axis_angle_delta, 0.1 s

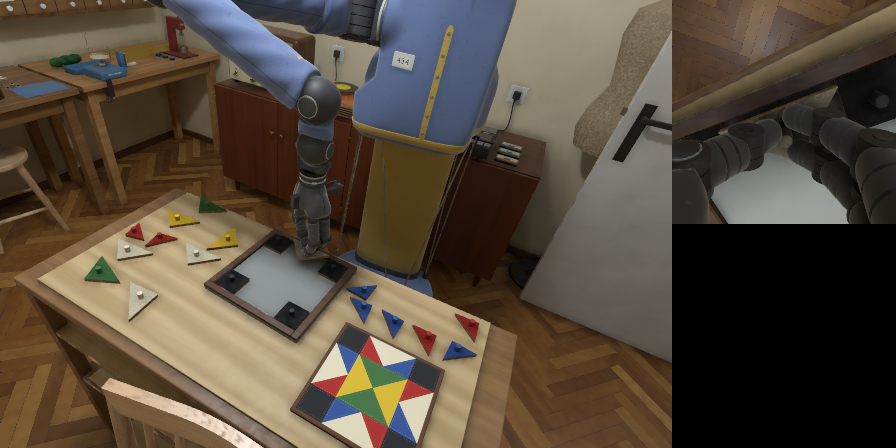R 631 -106 60, 0 0 -100, 56 83 0, 2, tips 0 -13 177, 15 8 178, -15 14 178. Base. Camera 1279 177 663, -76 -25 -60, -38 92 9

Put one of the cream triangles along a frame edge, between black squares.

position: -0.1 -0.1 -0.2; rotation: 0.11 0.13 0.99 0.5; gripper: 0.0; thumb: 0.0 0.2 0.0; index: 0.0 0.0 0.1; middle: 0.0 -0.2 0.0
base: 0.0 0.0 0.0
